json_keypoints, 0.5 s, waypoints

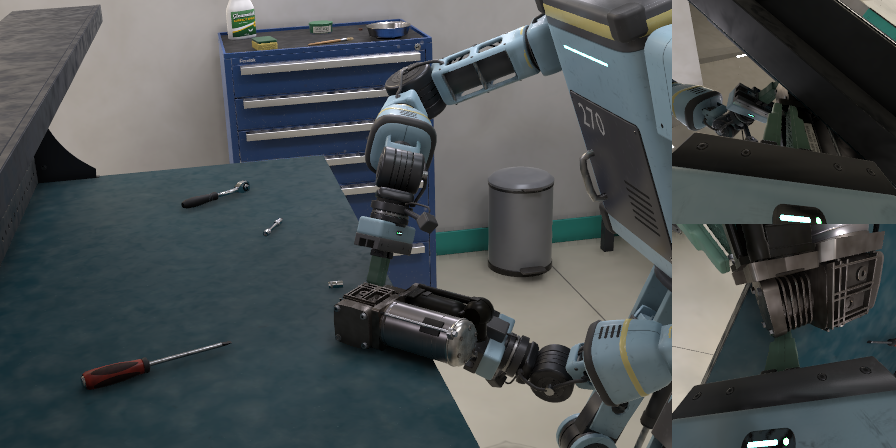R 472 -53 38, 30 29 -91, 62 66 42, 0. L 382 -1 5, 83 -41 37, 50 84 -21, 9. Base. Camera 712 1391 697, -12 -93 -34, -99 14 -5
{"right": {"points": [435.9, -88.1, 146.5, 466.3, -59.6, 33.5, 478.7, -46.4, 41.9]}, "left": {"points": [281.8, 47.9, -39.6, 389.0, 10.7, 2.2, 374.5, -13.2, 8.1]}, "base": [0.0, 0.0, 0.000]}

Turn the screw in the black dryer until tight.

{"right": {"points": [435.4, -89.1, 146.0, 465.4, -59.7, 33.2, 477.8, -46.5, 41.7]}, "left": {"points": [280.6, 43.5, -38.1, 392.0, 3.0, -9.2, 369.4, -11.1, 25.3]}, "base": [0.2, 0.1, 0.000]}
